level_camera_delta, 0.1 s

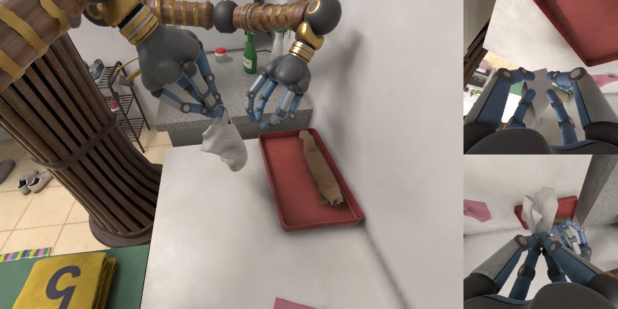R -56 274 393, 51 86 4, 64 -41 65, 1, tips 0 -8 181, 9 1 183, 2 12 184, -10 0 183. L 68 386 482, -49 79 -36, 85 53 1, 40, tips 0 30 179, 30 0 179, 0 -30 179, -30 0 179. Base. Camera 1419, -4 74 68, 100 5 0

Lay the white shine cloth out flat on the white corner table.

R500507500500515500499t500526483i459499474m499457473r542501473 L502502495493514500499t500500500i500500500m500499500r500500500 B500500500
